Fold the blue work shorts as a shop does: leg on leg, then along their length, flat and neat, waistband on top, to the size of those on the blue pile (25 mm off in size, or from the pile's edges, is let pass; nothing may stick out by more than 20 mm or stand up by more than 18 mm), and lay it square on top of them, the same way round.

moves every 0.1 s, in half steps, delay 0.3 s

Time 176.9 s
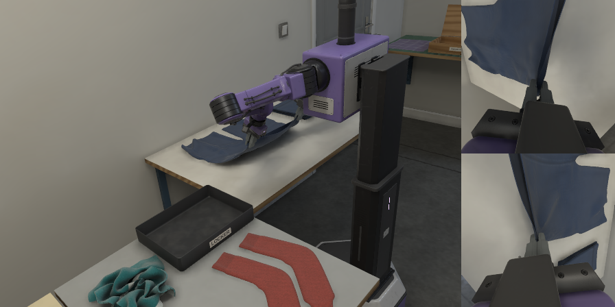C528 R559698704466592522436461565005e641628744 L498699644472592528564539434010e481619557

R550552451494500492500 L548552450493500494500
R547548452 L547548452495500495500
R545544454497500497500 L545544454
R542540457 L542540455
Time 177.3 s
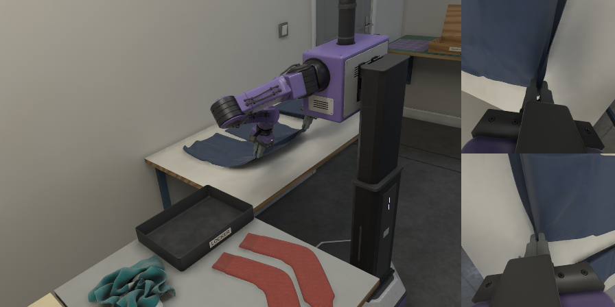C528 R567708696471594517434468567005e641633742 L506708636477595523566533432010e481622556

R542536459500500500500 L540538459500500500500
R539532462 L537534462501500502500
R533528467501500502500e508530485 L533528467
R522520477 L522518477
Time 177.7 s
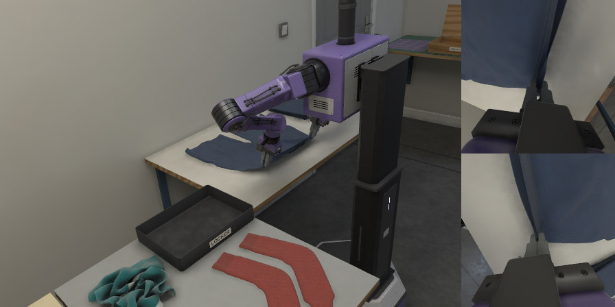C528 R574715688473595515433470568005e641638741 L513715629479595521567530432010e482624555

hold
L505504495
R502500499 L500502498500500500500
L500500498
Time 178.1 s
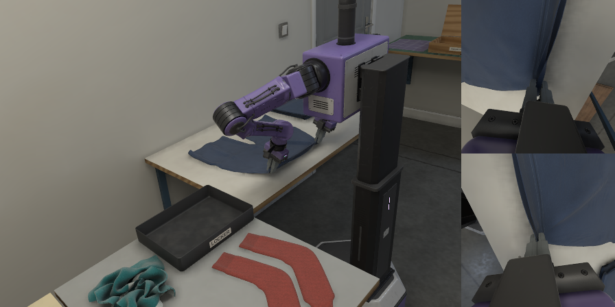C528 R579719683472595516433469568005e642642739 L518720624478595522567531432010e483627555

hold
hold
hold
R502504499499500496500 L500504498497500497500
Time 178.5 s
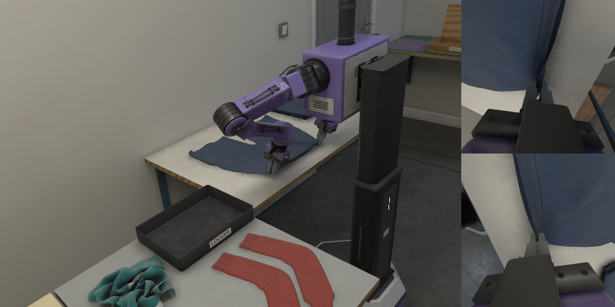C528 R580720682472595516433469568005e642643738 L519720623478595522567531432010e483627555

R504508499498502491500 L503508497495500495500
R507512498497502487500 L503512495492500492500
R507514496495502486500 L504514493492500492500
hold
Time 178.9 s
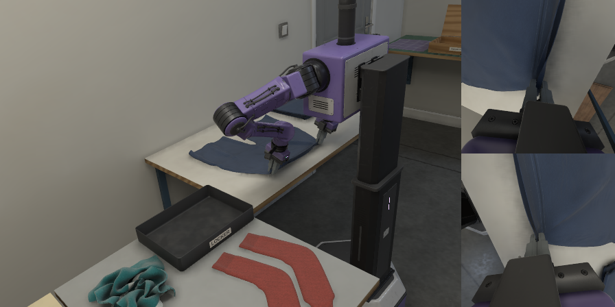C528 R580720682472595516433469568005e642643738 L519721623479595522567530432010e483627555

hold
hold
hold
hold
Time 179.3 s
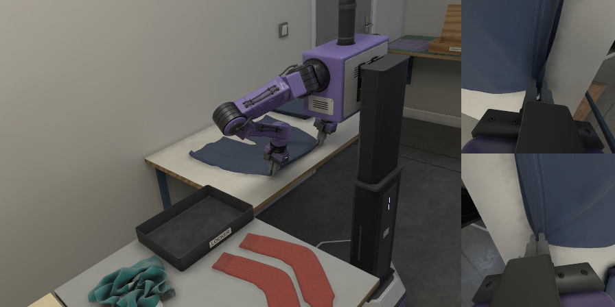C528 R581722682478596514432474569005e640643738 L519722622482597518568526431011e482627556

R502504500499500498527 L500500500498500500525
hold
L500500500500500500500
hold
L500500498500500500500
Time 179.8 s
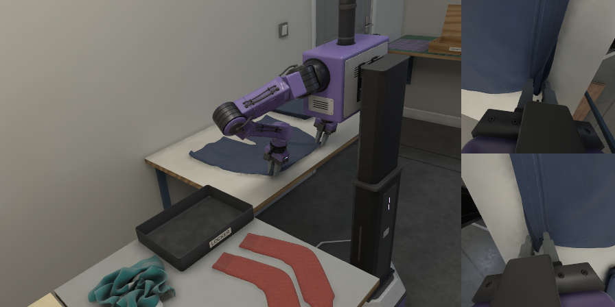C528 R581722682479597514432475569022e640643738 L519723622483597518568525431021e482627556

R503498497497500495500 L503498497497500497500
R506498493494500490500 L505498495492500492500
R508498492491502487500 L508498494488500489500
R508498492489502485500 L508498492487500486500
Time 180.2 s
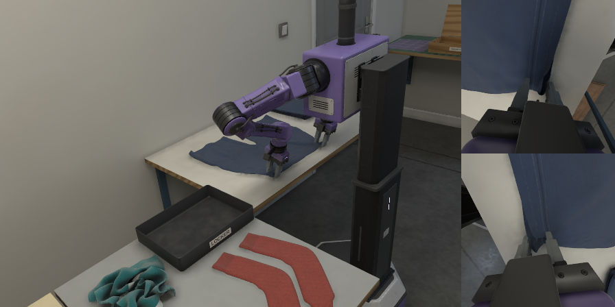C528 R581722682479597513432476569032e640643739 L519723622483597518568525431036e482627556

hold
R503498497
hold
hold
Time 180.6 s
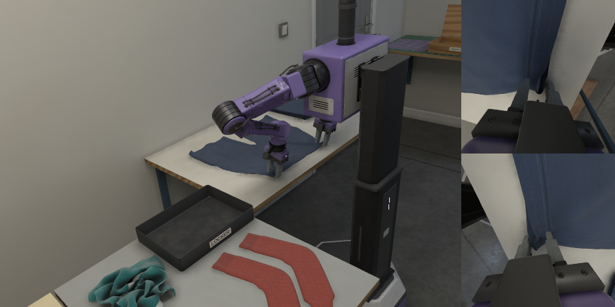C528 R582722681486599509431484571032e639643739 L520722621489599512569516430036e482627557

hold
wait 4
R506490501495500488500 L499502498492500492500
R512480503487500478500 L499502496482500483500
R522474504480500472500 L500502494475500477500
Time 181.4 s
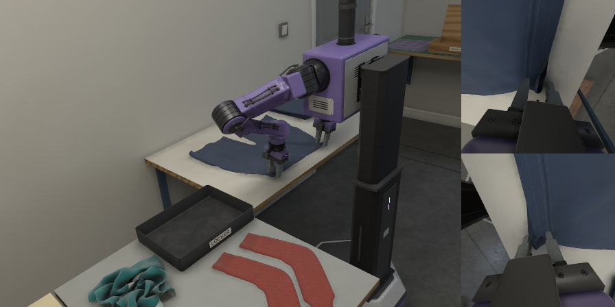C528 R582722680488599508431486571032e638642739 L521722620490599511569515429036e482626557

R529476501476500471500e516472510 L504502493473500475500
R532484496475500475500 L509500488475500475500
R534494490479500478500 L514498485480500480500
R527510490 L517498482487500486500
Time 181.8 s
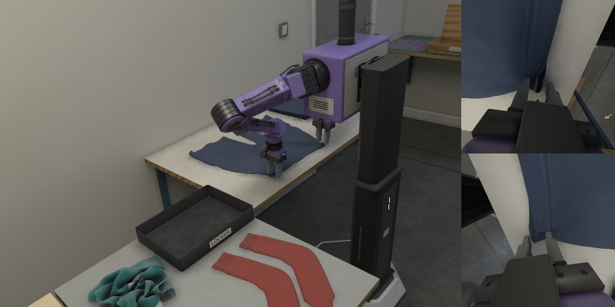C528 R584719681498600502430497571032e637640740 L521723619498600502570502429036e481625558

R522522495 L517500482e501502494
R516526502 L517502482e504504493
R515526506 L517502484e506508491
R513520507 L511506488498500500500
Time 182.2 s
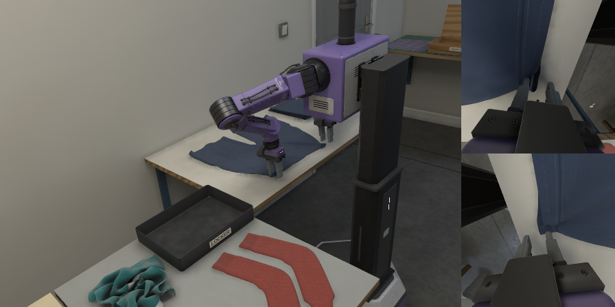C528 R589719680509599491430513571032e640637741 L523723617509599491569488429036e479624561

R511516507 L508508492
R507508506
hold
hold
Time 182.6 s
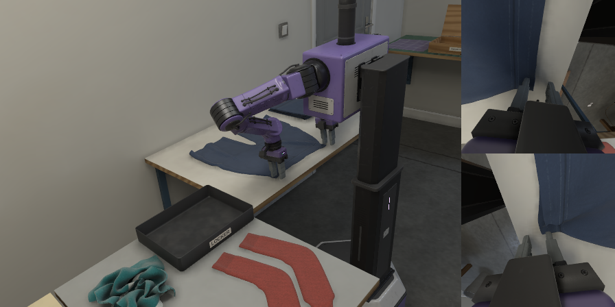C528 R592723680509599490431513571032e642638741 L525723615509599490569487429036e480625560

hold
R500496502500500500476 L502502499500500500510
R498492501502500500500 L500498498
R498486501503500503500 L496494501
R496484501 L495490505500500500500
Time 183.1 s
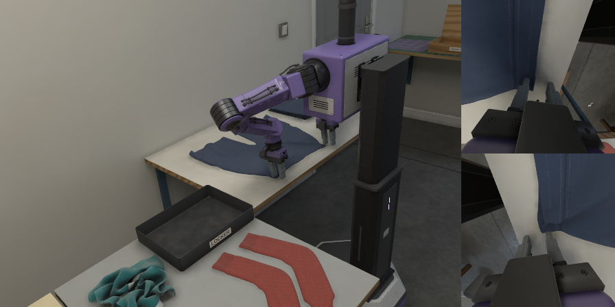C528 R592723681509599490431513571032e643638740 L525723615509599491569487429036e480625560

R495482503503500505500 L492486506502500500500
R496482501503500505500 L492484506
R496482501505500505500 L492484506501500502500
R496484501 L492482508501500502500
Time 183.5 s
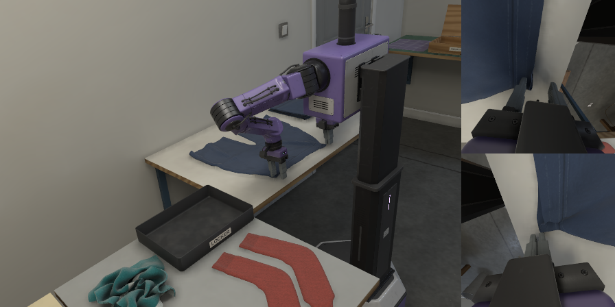C528 R592722681508599492430512571006e643637741 L525722615509599491569487429046e480625560

R493486502505500503500 L489482510503500503500
R491490502 L487480511503498503500
R489492501503500503500 L484480513503494503500
R490492499503500503500 L482478514503490503500
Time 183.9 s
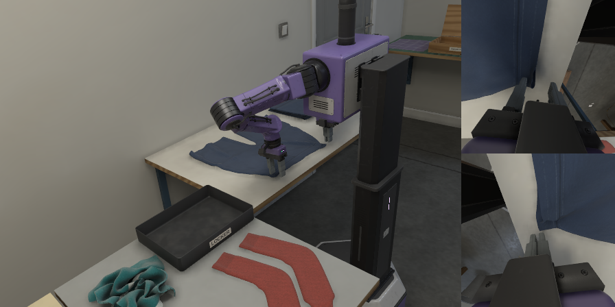C528 R591719681506600494430509571006e644636741 L524720616508599492570489429046e480624559

R488494497503500503500e494506499 L478478515503484505500
R486494497503500503500 L474478514503478505500
R485496496503500503500 L470480513500472506500
R480496497503500505500 L465480514501466504500
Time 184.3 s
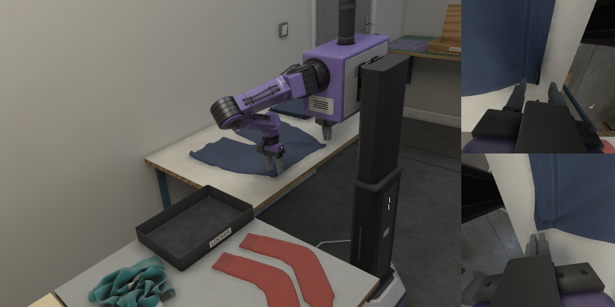C528 R590717682504600496430506571006e642636741 L521717618507600494571491431046e481622557

R481496495503500505500 L463478515502462507500
R481496495503500503500 L461476517502458507500
R481496495503500503500 L461476517502454507500
R481496495 L460476519503452505500
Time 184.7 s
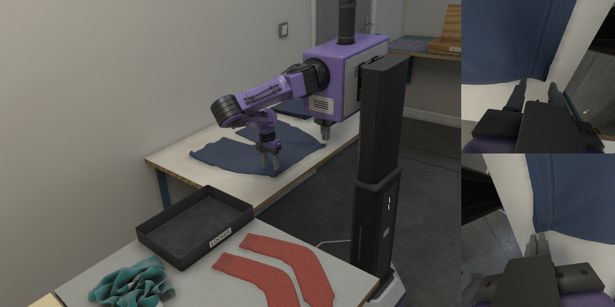C528 R588717681503600497430504571006e641637741 L518714620505600495579493439046e481620556

R483498496501500502500 L458476518503450505500
R486498497 L458474518503450505500
R490498498 L461474517503452503500
R494500499502500500500 L464472518505454503500
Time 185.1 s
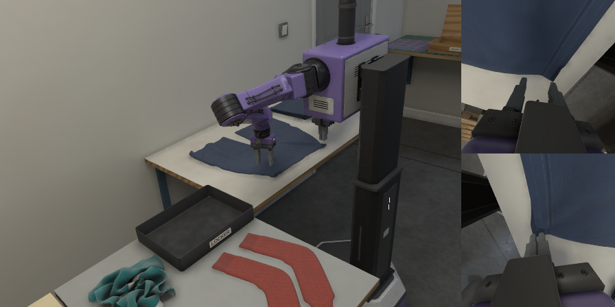C528 R584716680501600499430501571006e637637741 L511710623502600498592497462046e482618554

R496502499 L464472518505456503500
R496504499 L464470518505456503500
R496506499 L464470518503458503500e504498491
R498508500 L466470518504458501500
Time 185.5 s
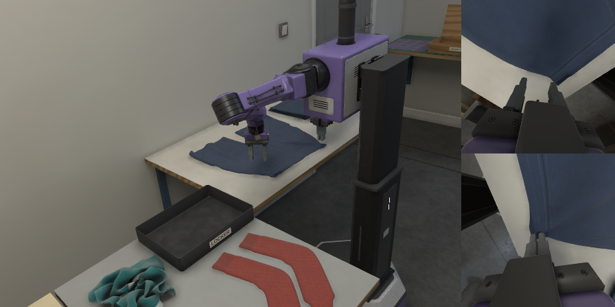C528 R582716680500600500430500571006e635638741 L504706625500600500599500488046e483616552

R498512500 L467472516504458501500
R498512500 L468470519504458501500
R498514500 L469470517504458501500
R498514500 L469470517503458503500
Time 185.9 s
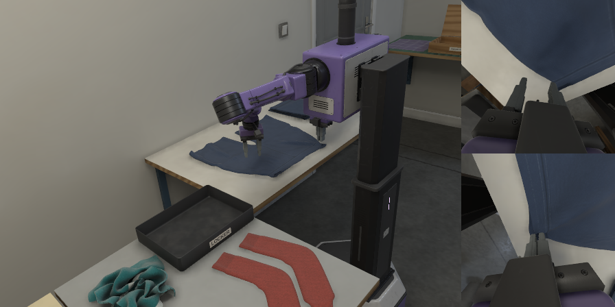C528 R582717680500600500430500571006e634638741 L499701628498600502599501511046e484616550

R500516500 L471472515504458501500
R500516500 L471472515504460501500
R500518500 L474474514504462501500
R500516500e505512495 L474474514504464501500
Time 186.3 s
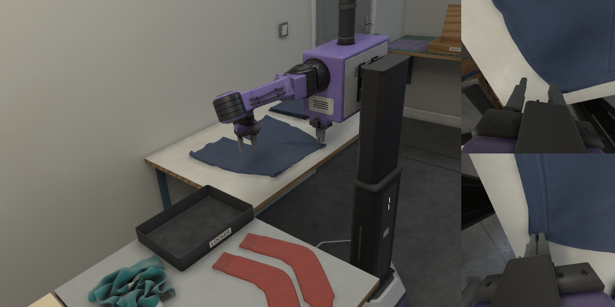C528 R581718680500600500430500571006e634639740 L494697631498600504595501531046e484615550

R500516500 L476476512504466501500
R500514500 L478476513504468501500
R500514500 L481478512504470501500
R500512498500500500497 L483482510504474501500
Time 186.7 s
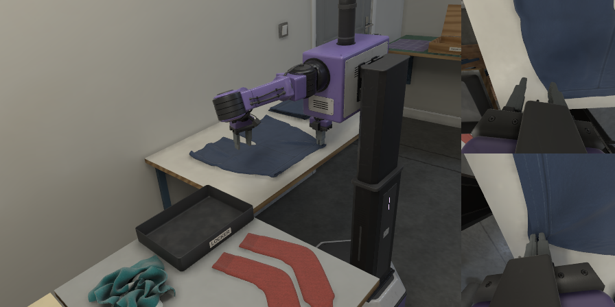C528 R581721680500600500430500571006e633641740 L489692633496600505585501553046e484614550

R500510498 L488486507502482500500
R500506500500500500507
hold
hold
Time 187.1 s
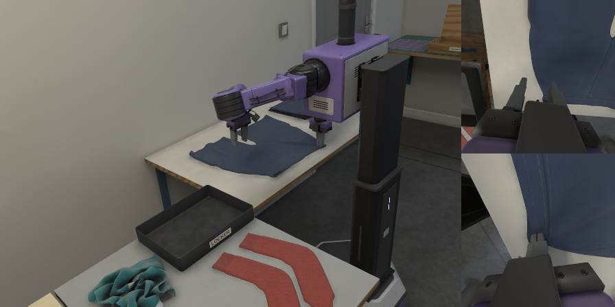C528 R581723680500600500430500571001e634642739 L486689635494600506575500566046e483613550

R500504500
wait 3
R500498502500500500540 L503502503500502500500
R500492502500502500540 L505502505
R499486504500502500540 L508502508500504500500
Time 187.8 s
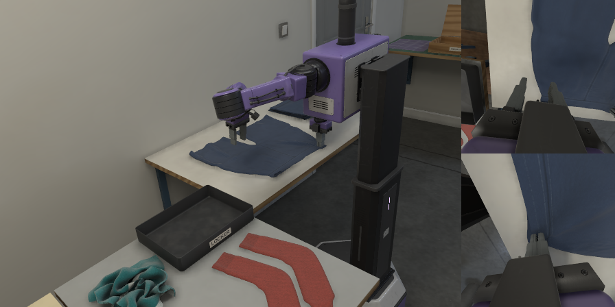C528 R581724680500600501430500571003e634642739 L485687636494600506571500570046e483613551

R497480505500504500513 L510502509498506500500
R496478507500504500500 L514502510498506500500
R498476510500506500500 L514502510498508500500
R497476512500506500500 L516502510500508500500
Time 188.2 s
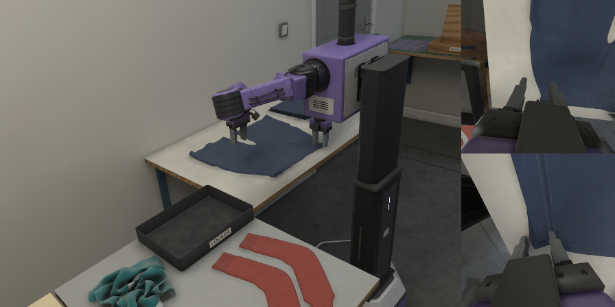C528 R581723680500600501430500572043e634642740 L486688636494600507572500569046e483613551

R499474512500508500500 L515502512500508500500
R497474514500510500500 L517502513498508500500
R496472515500510500500 L519502513498508500500
R496474517500512500500e517488504 L521502516498510500500
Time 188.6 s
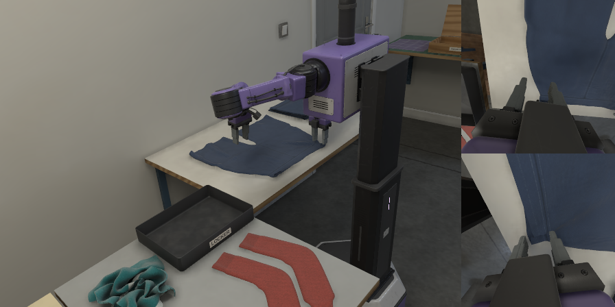C528 R581719681500600500433500574046e634639740 L488688638494600506575500566046e482612554

R495474519500512500500e521488505 L523504516500510500500
R496476522500514500500e518488503 L523504516500512500500
R496476524500516500500e515484504 L525504517498512500500
R495476528500518500500e519478507 L526504519498512500500e489508526
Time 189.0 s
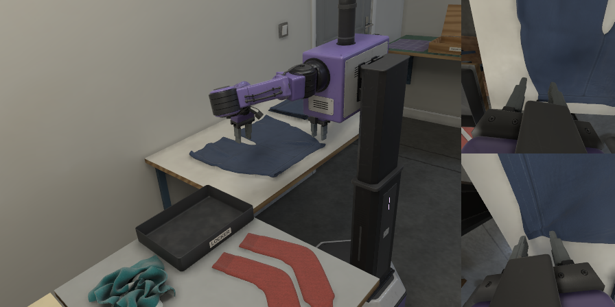C528 R580714684500600500437500578046e636637742 L491688640495600505578501562046e480612557

R494476531500520502500 L528504520498512500500
R494476540500524502500 L530504520500514498500
R493474544500526502500 L532504521500514498500
R495474550500530500500 L534504521499514498500
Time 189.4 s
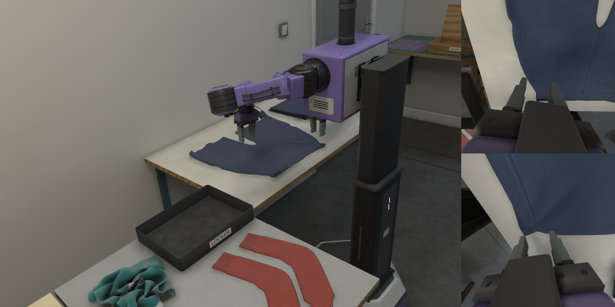C528 R579711688500600500444500583046e639634742 L495689643495600505582501557046e478612561

R494474554500532502500 L537504524499516498500
R493474560500536502500 L537504524499516498500
R492474564500540502500 L539506525499516498500
R493474568500542502500 L541506525499516498500
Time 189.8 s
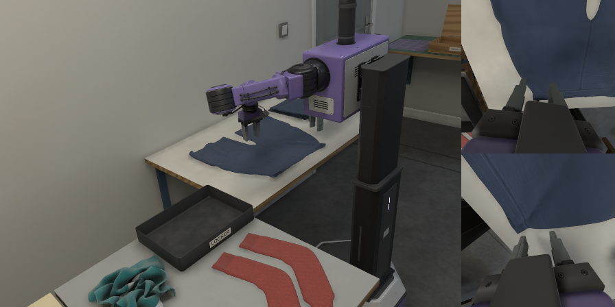C528 R578707695499600500457500590046e643630743 L500690646497600505586501551046e477613566

R492476570501544502500e536480497 L543506526499516498500
R491476574501546502500e534486494 L543506526500518498500
R493478577501548502500e531488493 L543506526500518498500
R492480579500548502500e526480496 L545506526500518498500
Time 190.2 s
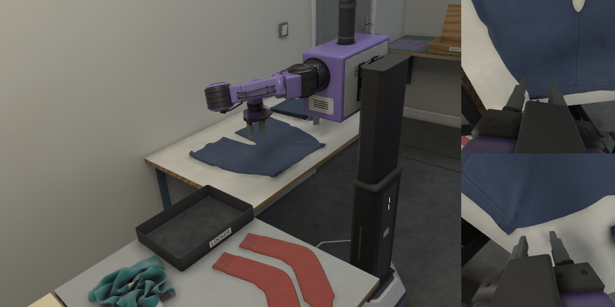C528 R577703705498600500477500597046e649625743 L506691650498600504590500543046e475613573

R492482579500550502500e521480497 L545506526499518498500
R492482580501550502500e517486496 L545506526499518498500
R490484580501550502500e515488498 L545506526499518498500
R490486578501550502500 L545506526499518498500
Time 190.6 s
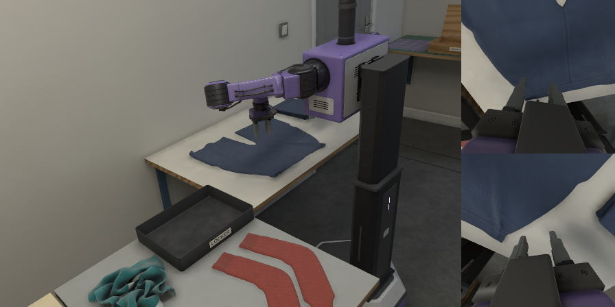C528 R576699717497600501503499600046e654623742 L513692654499600504594499534046e474614580

R491490576501550502500 L545508526499518498500
R491492574501548502500 L545508526500518498500
R490496572502548500500 L545508526500518498500e506514549
R491498568502546500500 L544508524500516498500
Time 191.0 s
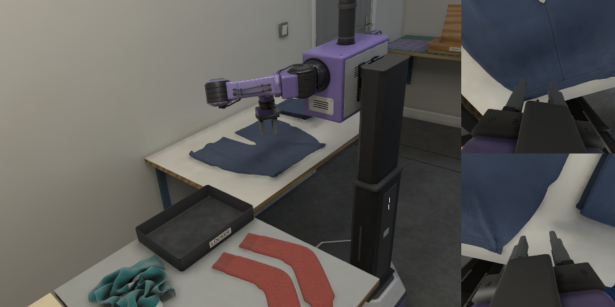C528 R574697729496600502530499595046e656621742 L520693658501600503597498525046e474615589

R489498565502546500500 L542508523499516498500
R490500563502546500500 L542508523499516498500
R490500563502546500500 L544508524499516498500
R490500563502546500500 L542508523500516498500
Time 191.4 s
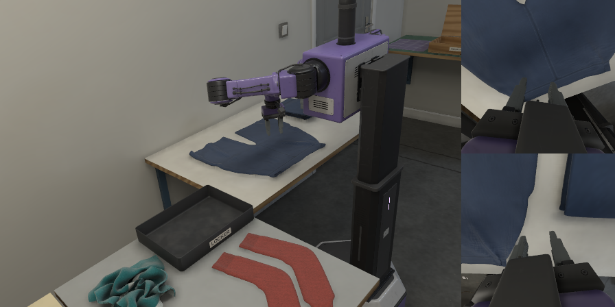C528 R573696740497600504554499584046e656619742 L527694662502600503599498515046e475616597

R490500562502546500500 L542508523500516498500e514516543
R490500562504546499500e483508504 L540508523500516498500
R491500560504546499500e478506505 L540508523500516498500
R489500557502544499500e478506505 L540508521499516498500
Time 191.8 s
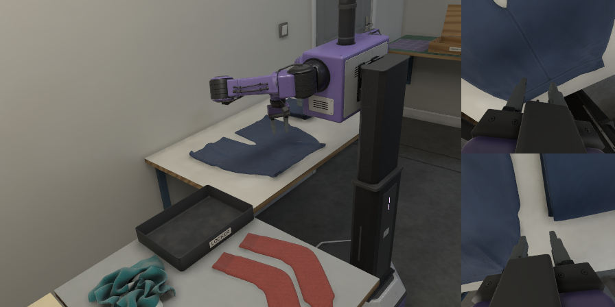C528 R571696751498600505573498568046e654619743 L534695666503600502600497506046e477618605

R489500557502544499500 L540508523499514498500
R490500555502542499500 L538508520499514498500
R490502553504542499500 L538508520500514498500
R493502552504542499500 L536508520500514498500
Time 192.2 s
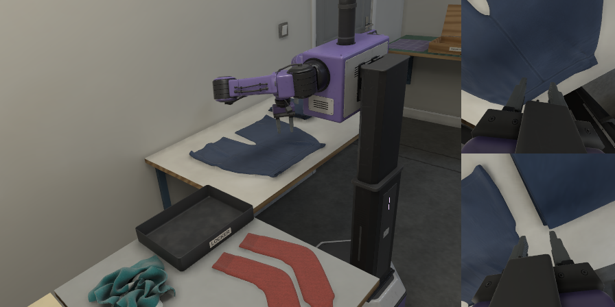C528 R570696760500600507588497548046e651620744 L540697670504600501600496498046e479620612

R491502551504542499500 L534508519500514500500
R491502549502540499500 L535508517500512500500
R492504547502538499500 L535508517500512500500e519516530
R492504546502536499500 L533508517500512498500
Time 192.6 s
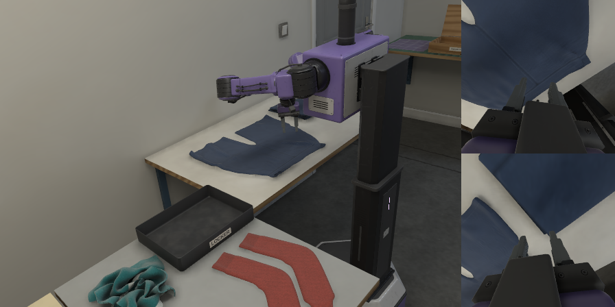C528 R568697768503600508596495526046e646619745 L546698673505600500599495490046e482621618

R491504543502536499500 L531508516500512498500
R491504541502534499500e471508501 L527508515500510498500
R492504537502534499500 L528506513500510500500
R493504535502532499500 L526506513500510500500
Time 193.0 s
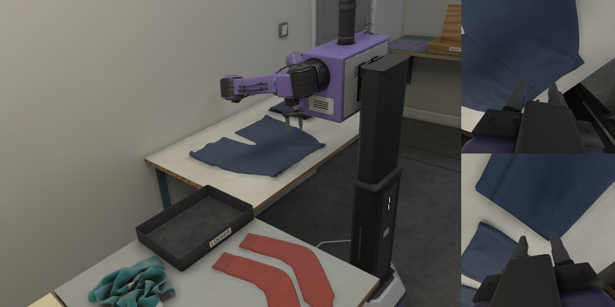C528 R567697775505600508600494507046e641619745 L551699675505600499599495484046e485623624

R493504533502530499500 L526506513500510500500
R494504531502526499500 L524506512499508498500
R495502528502524499500 L520504511500508498500
R495502519 L513502507
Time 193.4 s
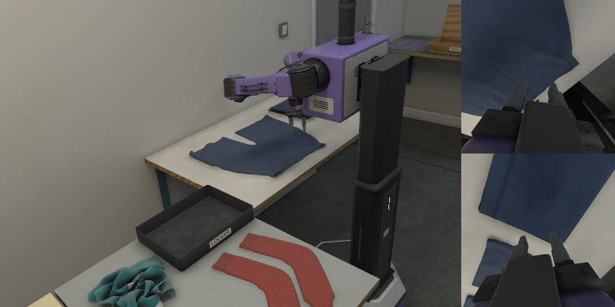C528 R566698782508599508599493486046e636620746 L556700678506600499597494478046e488625628

R497500512502510500500
L504500501
hold
hold
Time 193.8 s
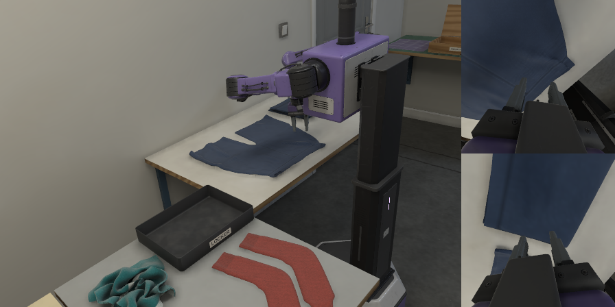C528 R565698786510599508596493475046e632620745 L558701680507600499596493474046e490625631

hold
B504500500
B516500500
B529500498
L493504504498500500500 B533500495
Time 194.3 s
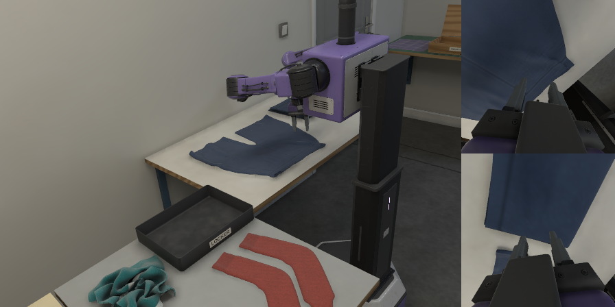C528 R565698787509599509596493473046e632620745 L559701680507600499596493474046e491625631

B525500493
B511500496
R510492492 B501500503
B498500517
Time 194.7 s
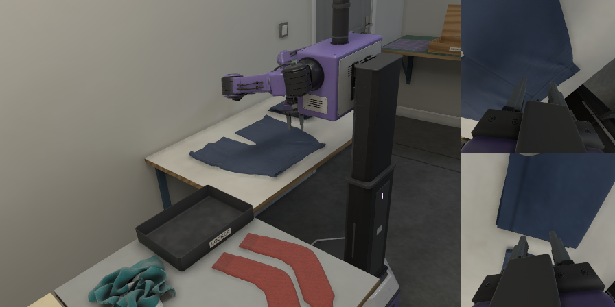C528 R557698793509599509596493474046e624620752 L552701686507600499597493475046e484625636

B498500531
R493498496 B499500541
R484508504 B500500549
L493502504 B501500556
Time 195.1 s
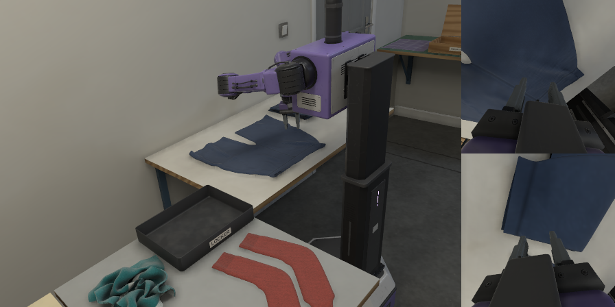C528 R555699796510599508596493474046e622620754 L550702689507600498596493474046e482625638

B501499562
B500499568
L501498494 B499500574
B499500579
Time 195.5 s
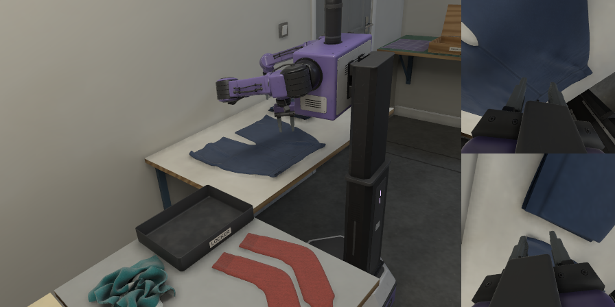C528 R531699788508599509599493488046e604620757 L541702682507600499599493488046e481625623

R496502499 B500500583
B500500585
B500500586
B499500586
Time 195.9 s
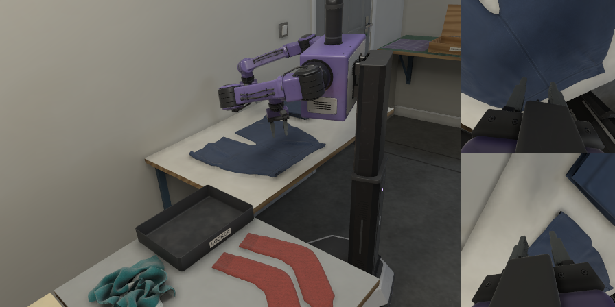C528 R500698771506599511599493508046e577620756 L532701669507600501599493509046e484625600

B499500585
B499500582
B500500579
B500500574
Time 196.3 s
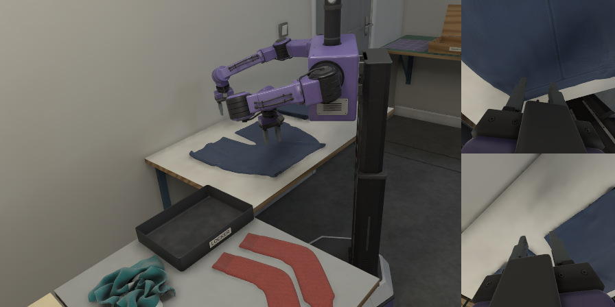C528 R467698744503599512594493532046e546620748 L523701652506600502594493533046e494625574

B500500569
B499500562
R501498502 B499500555
B500500546
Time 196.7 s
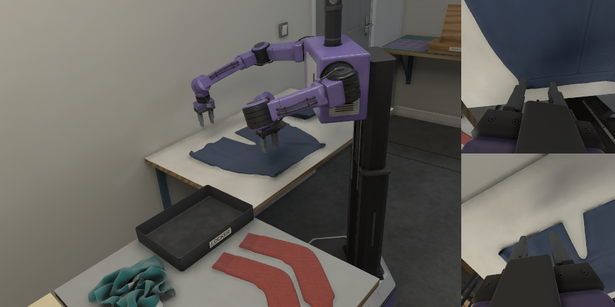C528 R444698712500599513585493553046e519620734 L518701636506600504584493553046e508625553

R501500504 L501500502 B500500537
B500500527
B500500518
R503500505
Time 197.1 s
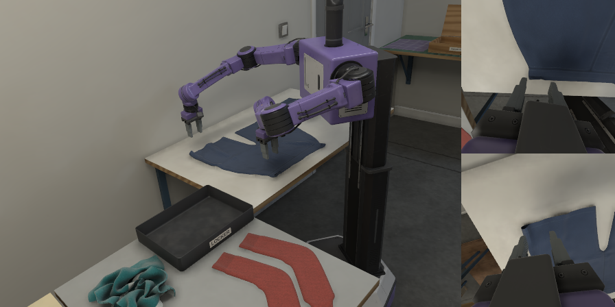C528 R433698689498599513576493565046e503620720 L518701624505600504576493565046e521625540

L500500502
hold
hold
hold
